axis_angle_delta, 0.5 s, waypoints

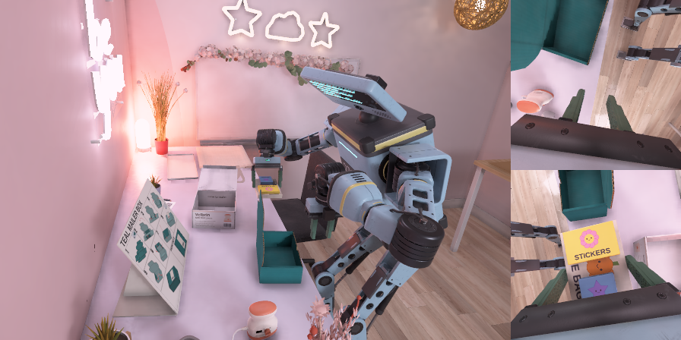R 412 -180 187, 1 41 -91, 100 0 1, 103. L 319 254 225, 0 0 -100, -100 -1 0, 40. Base. Camera 691 1122 839, -16 -90 -40, -99 15 5

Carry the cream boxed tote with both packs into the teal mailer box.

right position: 0.0 0.0 0.1; gripper: 9.8
left position: -0.1 0.0 0.0
base: -4.7 7.9 -2.7
